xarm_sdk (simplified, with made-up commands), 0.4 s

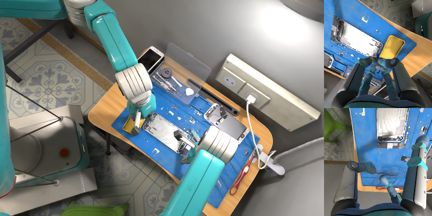R 640 -271 81, 0 0 -100, 99 -14 0, 16, tips 0 -15 111, 93 0 111, 0 14 111, -95 0 110. L 528 -88 93, 9 -5 -99, -93 -37 -7, 3, tips 0 8 123, 8 0 123, 0 -8 123, -9 0 124. Base. Camera 474 -329 785, 15 33 -93, 95 -30 5
right.set_servo_cartesian([640.2, -271.3, 80.5, -179.8, -0.2, 81.8])
right.set_gripper_position(105)
right.move_thumb(0.0, -14.6, 111.3)
right.move_index(93.0, 0.0, 111.4)
right.move_middle(0.0, 14.5, 110.8)
right.move_ring(-95.1, 0.0, 109.6)
left.set_servo_cartesian([527.9, -88.3, 92.8, -176.2, -4.8, -68.7])
left.set_gripper_position(21)
left.move_thumb(0.0, 8.2, 122.6)
left.move_index(8.4, 0.0, 123.0)
left.move_middle(0.0, -8.3, 122.9)
left.move_ring(-9.4, 0.0, 123.5)
base.move(0.0, 0.0, 0.0)

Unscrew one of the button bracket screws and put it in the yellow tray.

right.set_servo_cartesian([640.4, -271.3, 80.3, -179.8, -0.2, 81.8])
right.set_gripper_position(106)
right.move_index(96.1, 0.0, 107.7)
right.move_middle(0.0, 14.7, 111.0)
right.move_ring(-96.5, 0.0, 108.3)
left.set_servo_cartesian([524.8, -89.0, 91.1, -182.1, -5.1, -12.5])
left.set_gripper_position(0)
left.move_thumb(0.0, -2.6, 116.6)
left.move_index(-8.4, 3.0, 113.1)
left.move_middle(0.0, 7.5, 113.1)
left.move_ring(8.6, 3.0, 112.5)
